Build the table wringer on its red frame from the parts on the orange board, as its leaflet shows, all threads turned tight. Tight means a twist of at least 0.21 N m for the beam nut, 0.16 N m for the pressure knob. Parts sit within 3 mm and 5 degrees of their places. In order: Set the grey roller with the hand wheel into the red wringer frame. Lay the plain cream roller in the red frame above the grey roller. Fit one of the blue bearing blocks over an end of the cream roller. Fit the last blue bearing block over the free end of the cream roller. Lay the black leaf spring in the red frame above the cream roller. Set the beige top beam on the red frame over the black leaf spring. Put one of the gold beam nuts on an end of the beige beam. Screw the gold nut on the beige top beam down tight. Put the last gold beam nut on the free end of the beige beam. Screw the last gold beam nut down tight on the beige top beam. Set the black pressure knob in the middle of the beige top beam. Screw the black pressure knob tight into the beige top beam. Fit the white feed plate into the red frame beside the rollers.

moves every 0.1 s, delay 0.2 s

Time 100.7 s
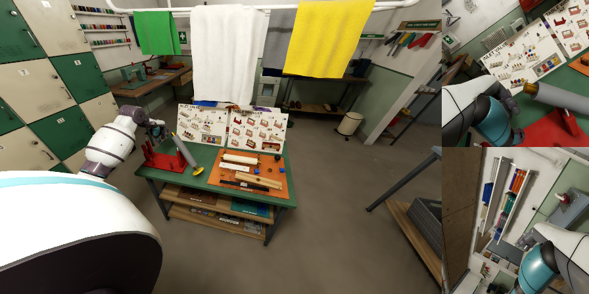C539 R661587208525485596597497475119t521486652i530630654m506630655e532632104 L410636434500600501475501403029t521467653i530417655m506417654e375620306 E537539

L512454495506506512500t500510500i500490500m500490500
L520453492507507514500t500511500i500489500m500489500
L533459488508507515500t500510500i500491500m500491500
L544474484508507516500
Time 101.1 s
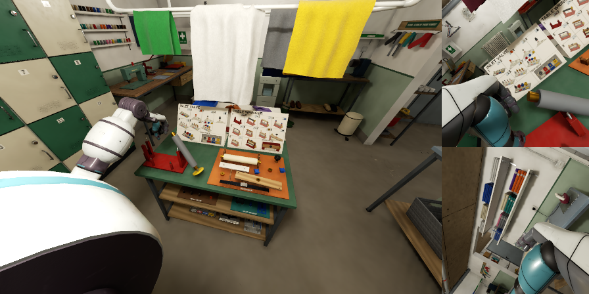C539 R661587208525485596597497475119t521486652i530630654m506630655e532632104 L413622432487599508469503405047t521475653i530409655m506408654e370613309 E537539

L550496481507507516500
L551514481507507515500
L549528482507507515500
L545535483507507515500
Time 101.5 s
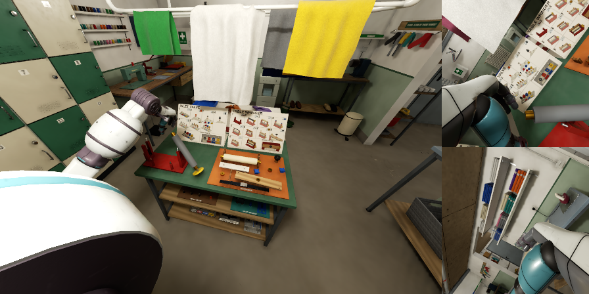C539 R661587208525485596597497475119t521486652i530630654m506630655e532632104 L430614426466592521458506409062t521483653i530401655m506401654e368608312 E537539

L540541485507507515500
L535546487508508514500
L529550488508508514500
L523550490507507514500
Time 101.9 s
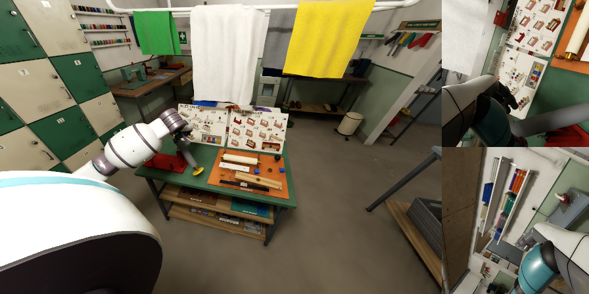C539 R661587208525485596597497475119t521486652i530630654m506630655e532632104 L448628420450579535449505414062t521483653i530401655m506401654e371609314 E537539

L514543494505506512500
L507532497504504508500
L502517498
L500506499501501501500
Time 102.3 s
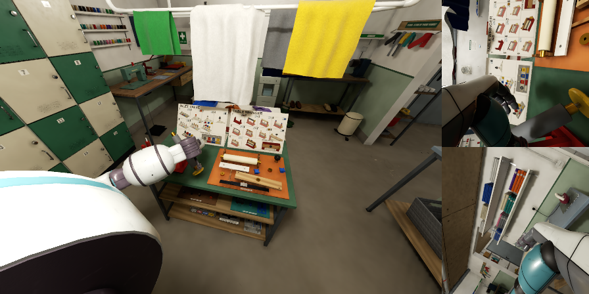C539 R661587208525485596597497475119t521486652i530630654m506630655e532632104 L455645417440566546441502419062t521483653i530401655m506401654e374614313 E537539

hold
hold
L494504503498501500500
L488509506
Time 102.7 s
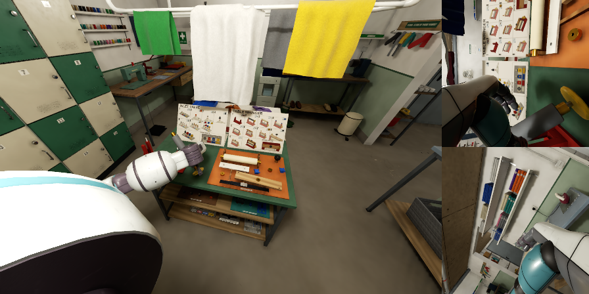C539 R661587208525485596597497475119t521486652i530630654m506630655e532632104 L456649417439563548439502421062t521483653i530401655m506401654e375616312 E537539

L484513508498501500500
L484514509t500496500i500502500m500502500
L487512509t500493500i500505500m500505500
L490510508t500489500i500509500m500508500e496496499
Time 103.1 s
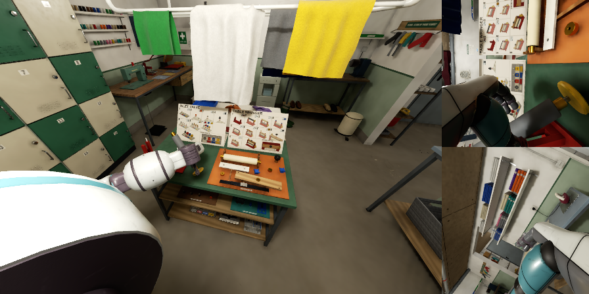C539 R661587208524485596597497475119t521486652i530630654m506630655e532632104 L452653419440564547438500421062t521483653i530401655m506401654e373614311 E537539

L495506505t500489500i500511500m500510500
Lt500490500i500511500m500511500
Lt500498500i500502500m500501500
L500500500t502489497i500506498m500500499
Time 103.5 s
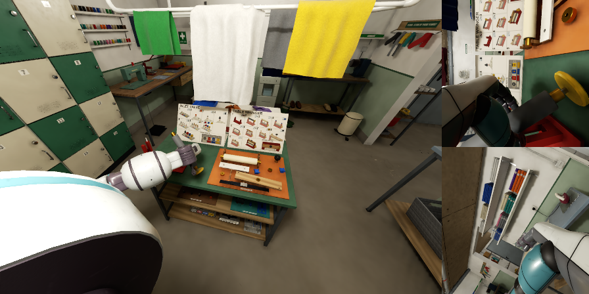C539 R661587208525485596597497475119t521486652i530630654m506630655e532632104 L448657422440564547438500421042t521473653i530411655m506410654e371613310 E537539

Lt503476493i499513495m500504497
Lt503468490i499519494m500508497
Lt503471491
Lt504469491i500523494m500511498
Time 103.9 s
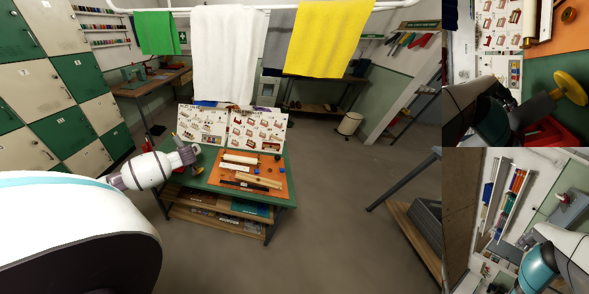C539 R661587208525485596597497475119t521486652i530630654m506630655e532632104 L447657422440564547438500421038t521470653i530413654m506412654e371613310 E537539

hold
hold
L505487496i499522494
L508474493500499499500
L507463494502498494500t502471491i499520494m500508497
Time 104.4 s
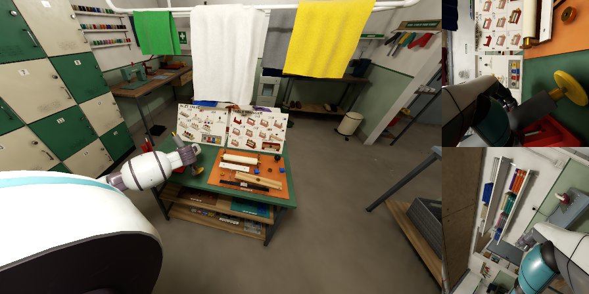C539 R661587208525485596597497475119t521486652i530630654m506630655e532632104 L448657422440564547438500421036t521470653i530414654m506413654e371613310 E537539

L502459496503497489500t501472492
L495460499504496485500t501473492i500519494
L489461502505495483500i500519495
L483464505503495483500t500474493m501507498e489500483
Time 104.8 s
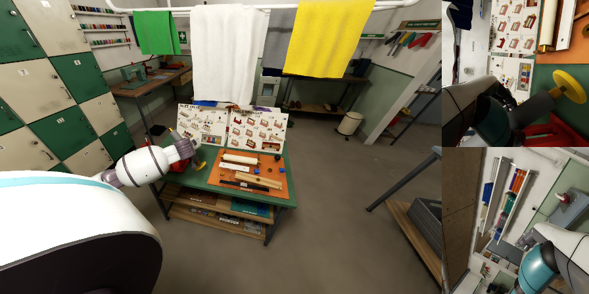C539 R661587208525485596597497475119t521486652i530630654m506630655e532632104 L450643419446569547441508420036t522470653i530414654m506414654e369611309 E537539

L478464507501496483500e489497485
L471467510497496483500e489494488
L466472512494496484500e490494490
L461476515493496484500i499517495e492496491
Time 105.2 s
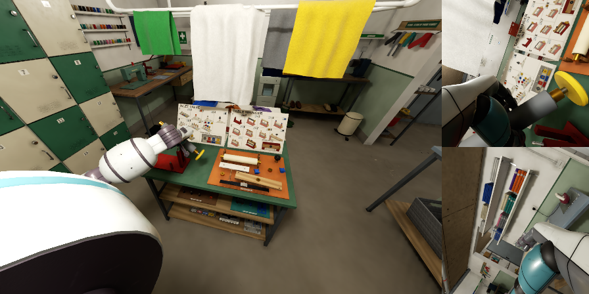C539 R661587208524485596597497475119t521486652i530630654m506630655e532632104 L441628423463582545452525416036t521471653i531415654m506414654e364610301 E537539

L458484515493496484500e494498491
L456495515492496485500e495499492
L458502515491496486500e497498496
L464511514488495488500e498495503
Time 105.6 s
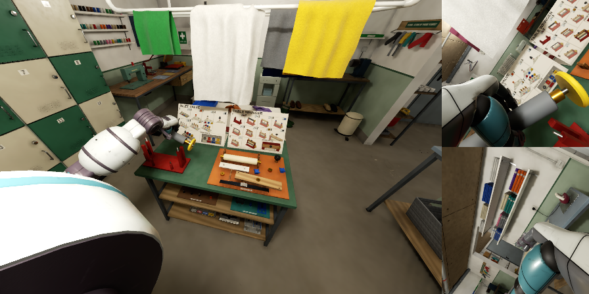C539 R661587208524485596597497475119t521486652i530630654m506630655e532632104 L425622429481592534462525411037t521471653i531415654m506414654e361609298 E537539

L471517512486495490500i499516496e499491510
L479522510485496492500e500489514
L485523508485496493500e501489516
L492521505488496495500
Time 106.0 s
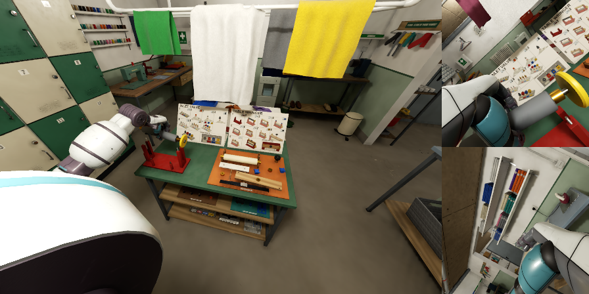C539 R661587208524485596597497475119t521486652i530630654m506630655e532632104 L413630433495599514471512405037t520471653i530415654m506413654e361606301 E537539

L496517502491497497500
L499507501495498498500t503475493
hold
hold
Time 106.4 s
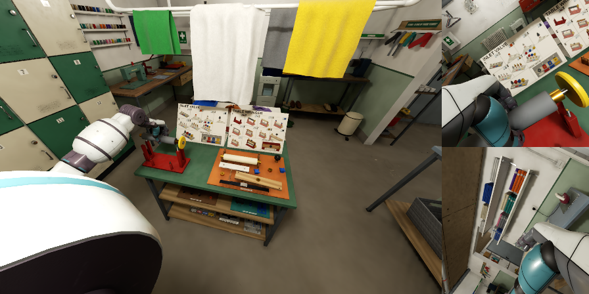C539 R661586208525485596597497475119t521486652i530630654m506630655e532632104 L410638434501600499476500403037t520470653i530414655m506413654e362604305 E537539

hold
hold
hold
L501506499
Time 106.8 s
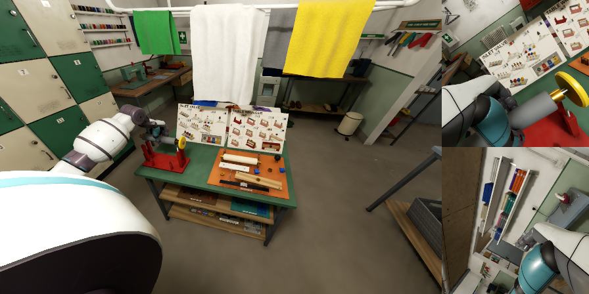C539 R661587208525485596597497475119t521486652i530630654m506630655e532632104 L410637434501600499476499403037t520470653i530414655m506413654e362604305 E537539

L501514498
L501519497500499500500
L501516498
L502510499
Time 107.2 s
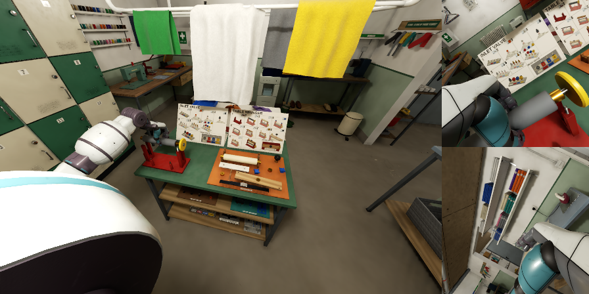C539 R661587208525485596597497475119t521486652i530630654m506630655e532632104 L410642434500600499476499403037t520470653i530414655m506413654e362605305 E537539

L502504499501500500500
L500501499
L498501500
L499500500
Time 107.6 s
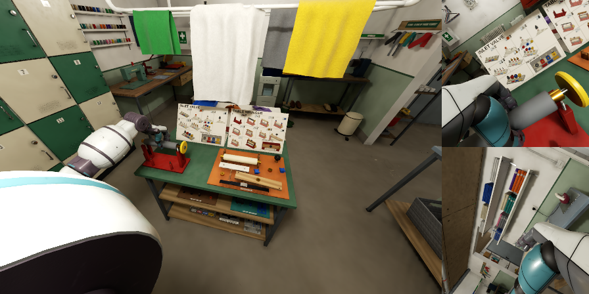C539 R661587208525485596597497475119t521486652i530630654m506630655e532632104 L411647433500600500477500403037t520470653i530414655m506413654e363608303 E537539

L501501499
L502503499
L501504499
L500502500
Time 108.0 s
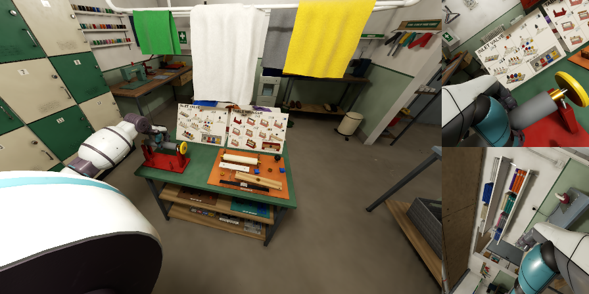C539 R661587208525485596597497475119t521486652i530630654m506630655e532632104 L411648433501600500477500403037t520470653i530414655m506413654e363608303 E537539

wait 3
L500497499
Lt504475493
L500497499
L500497499
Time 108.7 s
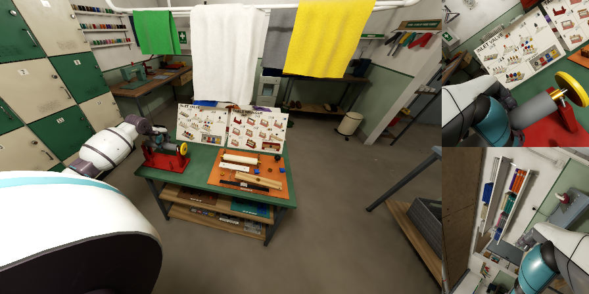C539 R661587208525485596597497475119t521486652i530630654m506630655e532632104 L411649433501600500477500403037t520470653i530414655m506413654e363609303 E537539

hold
hold
L500508499
L500519499
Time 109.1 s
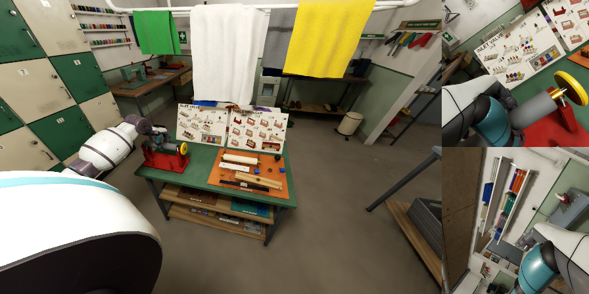C539 R661587208525485596597497475119t521486652i530630654m506630655e532632104 L411649433501600500477500403037t521470653i530414655m506413654e363609302 E537539

L500531499500501500500
L500536500
L500538500
L500535499i499518495m500509496
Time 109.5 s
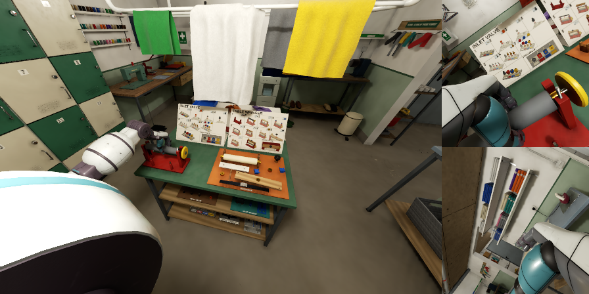C539 R661587208525485596597497475119t521486652i530630654m506630655e532632104 L411659433500600500476500403037t521470653i530414655m506413654e364611302 E537539

L500527499500501501500
L500518499
L500509500
Lt503473493
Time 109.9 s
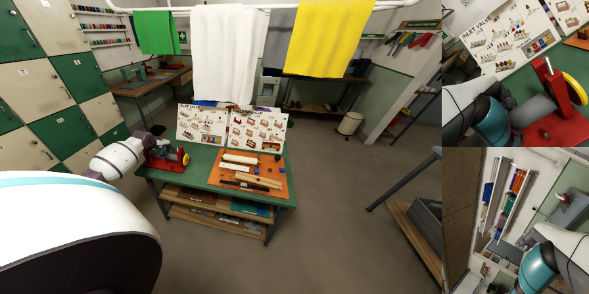C539 R661587208525485596597497475119t521486652i530630654m506630655e532632104 L411673433500600499475499403036t521470653i530414655m506413654e368616300 E537539

hold
L500497499501500500500t503473492i500519494
hold
hold
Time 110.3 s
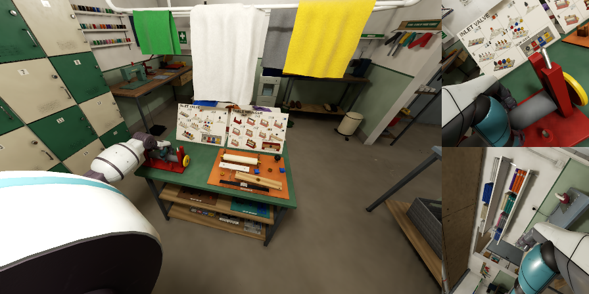C539 R661587208525485596597497475119t521486652i530630654m506630655e532632104 L411675433500600499475499403036t521470653i530414655m506413653e368617300 E537539

L500499499t502480495i500514496m500507498
Lt501493499i500505499m500502499
Lt500501500i499500500m500499500
Li499500500
Lt500501500i500499500
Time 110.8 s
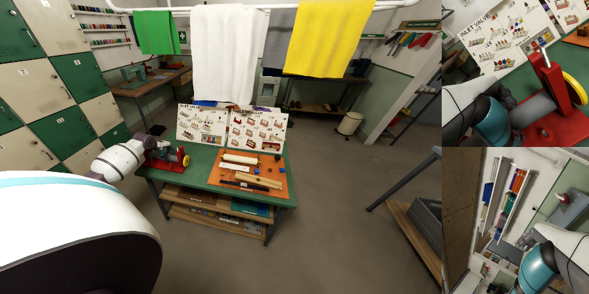C539 R661587208525485596597497475119t521486652i530630654m506630655e532632104 L411675433500600500475500403037t521470653i530413654m506413654e368617300 E537539

Lm500499500
L500499500t500503500i500498500m500497500
Lt500507500i500494500m500493500
Lt500507500i500493500m500493500
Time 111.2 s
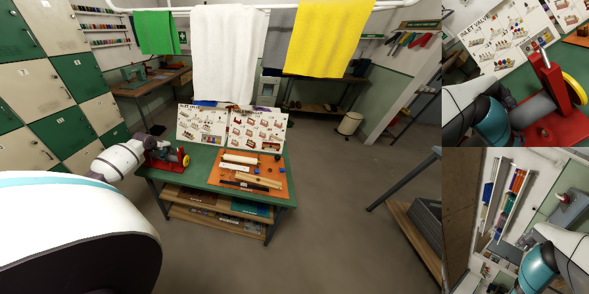C539 R661587208525485596597497475119t521486652i530630654m506630655e532632104 L411675433500600500475500403041t521472653i530411655m506411654e368617300 E537539

Li500496500m500496500
Lt500501500m500500501
hold
L500497500t500502500i500499500m500499500
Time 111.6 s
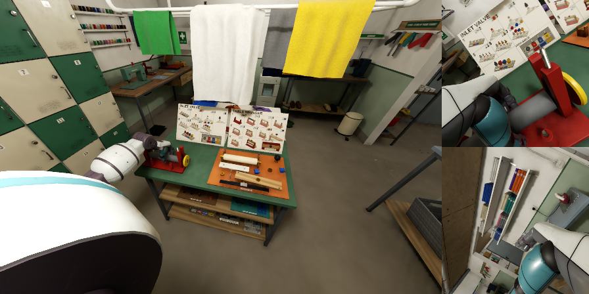C539 R661587208525485596597497475119t521486652i530630654m506630655e532632104 L410675433500600500475500403055t521479653i530405655m506404654e368617300 E537539

L500485500i500498500m500498500
L501469500501500500500
L503455498506500499500
L505449494510500498500
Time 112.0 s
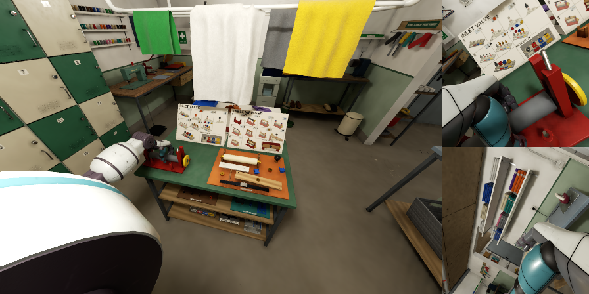C539 R661587208525485596597497475119t521486652i530630654m506630655e532632104 L410672433500600500475500403056t521480653i530404655m506404654e368616300 E537539

L510448490512500498500
L516449487513499498500
L525454484512499498500
L532461481511500498500
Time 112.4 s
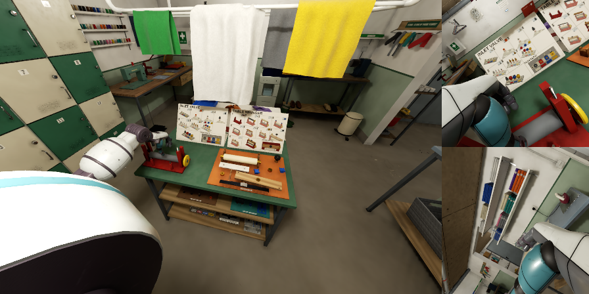C539 R661587208525485596597497475119t521486652i530630654m506630655e532632104 L414649431502599515475515404058t521481653i530403655m506403655e364617293 E537539

L540469479511500499500
L545476477510500499500
L549484478507500499500
L552490480504500499500
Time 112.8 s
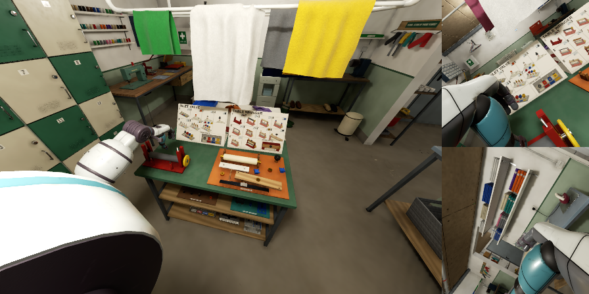C539 R661587208525485596597497475119t521486652i530630654m506630655e532632104 L428634424504595531476531408058t521481653i530403655m506403655e368624286 E537539

L554498483
L555502486501501499500
L555506490502501499500
L555509493502500499500
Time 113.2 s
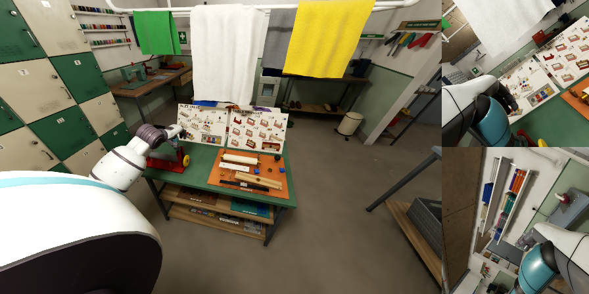C539 R661587208525485596597497475119t521486652i530630654m506630655e532632104 L446630417505593536477536410058t521481653i530403655m506403655e374630287 E537539

L555511496502500499500
L555513498502500499500
L554516501502500500500e537517513
L554517504502500500500
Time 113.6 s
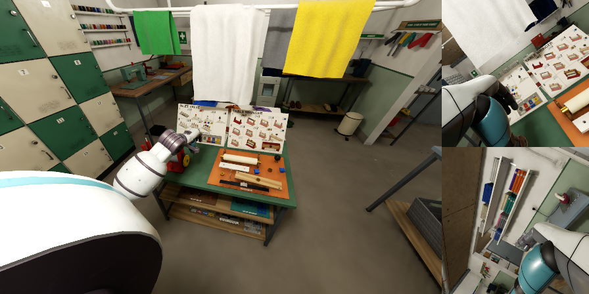C539 R661587208525485596597497475119t521486652i530630654m506630655e532632104 L472634413506592539477539411058t521481653i530403655m506403655e391641294 E537539

L553517507
L552520509499501499500
L551519512497501500500
L551520514494500500500
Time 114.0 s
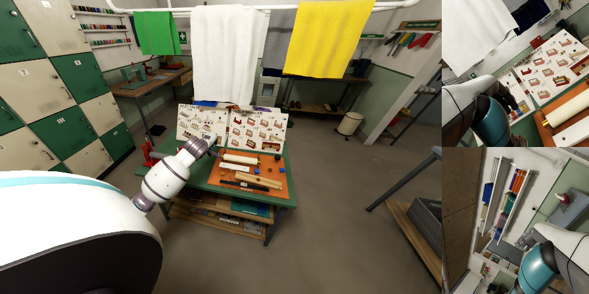C539 R661587209525485596597497475119t521486652i530630654m506630655e532633104 L495641416506591541478541411058t521481653i530403655m506403655e409647300 E537539

L550521516493500500500
L549523517492500500500
L546524517492500501500
L543525516492500500500
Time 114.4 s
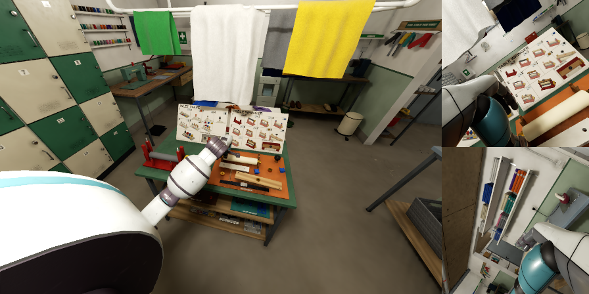C539 R661587209525485596597497475119t521486652i530630654m506630655e532633104 L513649420506594534478534409058t521481653i530403655m506403655e424649307 E537539

L534524514493500500500
L523521510494500500500
L511512505
hold
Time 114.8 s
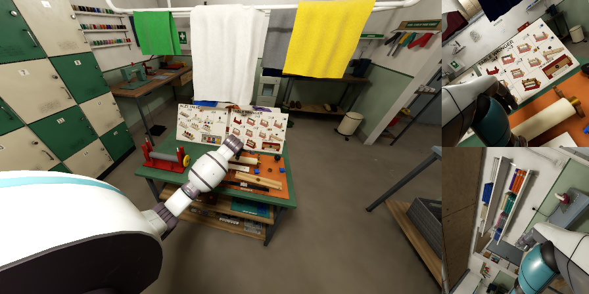C539 R661587208525485596597497475119t521486652i530630654m506630655e532633104 L531659427504597523477523405058t521481653i530403655m506403655e442648315 E537539

L499501500
hold
L500502500
L501509502
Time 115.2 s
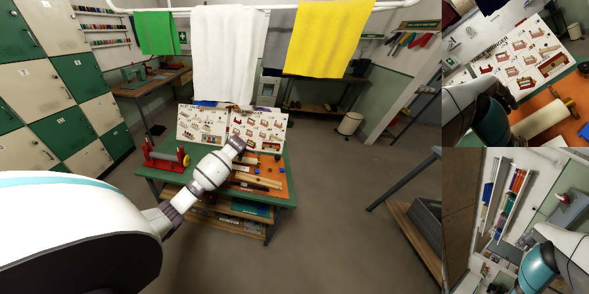C539 R661587208525485596597497475119t521486652i530630654m506630655e532632104 L534662428504598520477521405058t521481653i530403655m506403655e446648316 E537539

L501518504e498501499
L500524505
L500524506t500498500i500502500m500502500
L501523505t500494500i500505500m500505500
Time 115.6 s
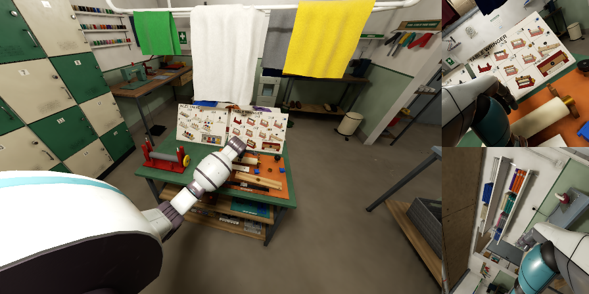C539 R661587208525485596597497475119t521486652i530630654m506630655e532632104 L534666429505598520477521405058t521481653i530403655m506403655e446648315 E537539

L502519504t500491500i500509500m500509500
L501511502t500489500i500511500m500511500
Lt500498500i500502500m500501500
Lt501488498i500508498m500503499
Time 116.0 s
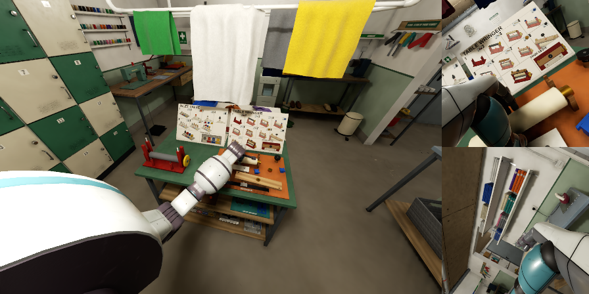C539 R661587208525485596597497475119t521486652i530630654m506630655e532632104 L535675431505598520477521405049t521476653i530408655m506407655e446649314 E537539

Lt502476494i500515496m500506497
Lt503467490i500521494m500511496
hold
Lt503467490i499522494m500512497
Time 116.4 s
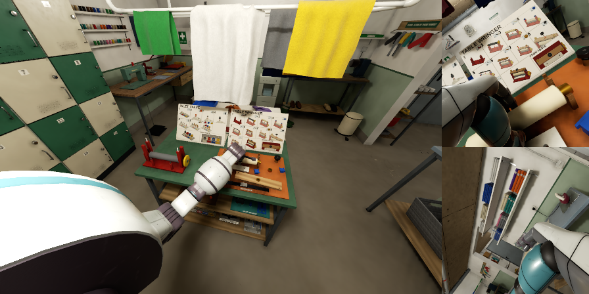C539 R661587208525485596597497475119t521486652i530630654m506630655e532632104 L534676431505598520477521405038t521471653i530413654m506412654e446649314 E537539

hold
Lt503468490
Lt503469490i500520494m501510497
Lt503471492i500518495m501509498
Lt503473493i500517496m501508498
Lt502475493
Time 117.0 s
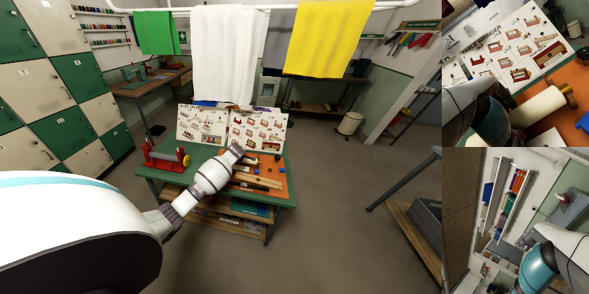C539 R661587208525485596597497475119t521486652i530630654m506630655e532632104 L534676431505598520477521405036t521470653i530414654m506413654e446649314 E537539

Lt502476494i500516496
Lt502477494i500515496m500507498
Lt502478494i500514496
Lt502479495
hold
L500492500t502477494
L500478500
L493463500502500499500
L482455499505500499500
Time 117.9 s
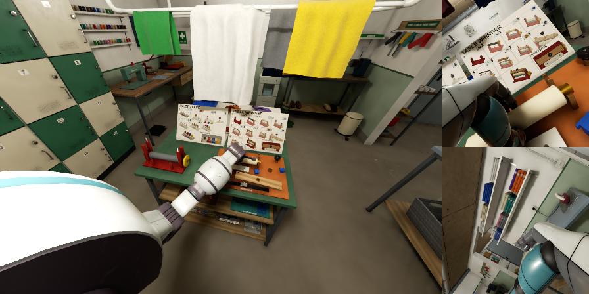C539 R661587208525485596597497475119t521486652i530630654m506630655e532632104 L534676431504598520477521405037t522471653i530414654m506413654e446649314 E537539

L468459498507500498500
L458464500508501498500e458498494
L452471500508501498500e453497491
L450474500508500498500e453496489
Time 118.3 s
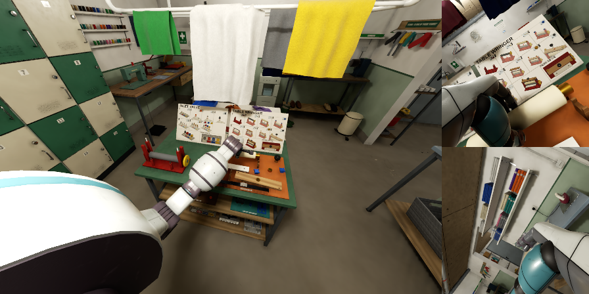C539 R661587208525485596597497475119t521486652i530630654m506630655e532632104 L528660431506596526478527406037t522471653i530414654m506413654e440648315 E537539

L450476500507500498500e455494487
L449478500506500499500e455492488
L448479500504500499500e456489490
L448482500e457486492
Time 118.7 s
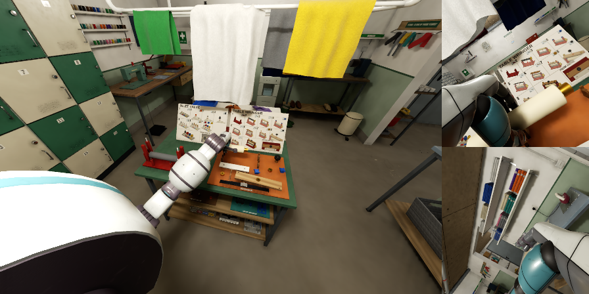C539 R661587208524485596597497475119t521486652i530630654m506630655e532632104 L505648432510592538478539411037t522471653i530414654m506413654e416646309 E537539

L448480502e458483494
L448481502e458481493
L447484501e459481491
L447483501e460480490
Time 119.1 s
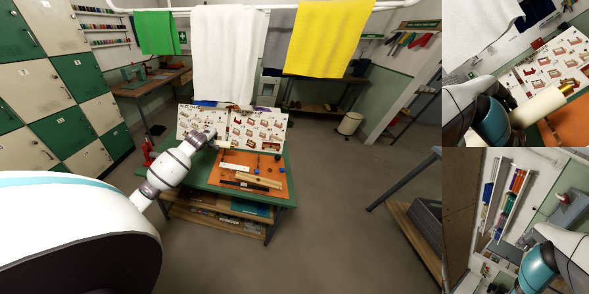C539 R661587208524485596597497475119t521486652i530630654m506630655e532632104 L486641432510591541478542412037t522471653i530414654m506413654e403641306 E537539

L447485501500500501500
L447485501
L446486501
L446488501499500500500
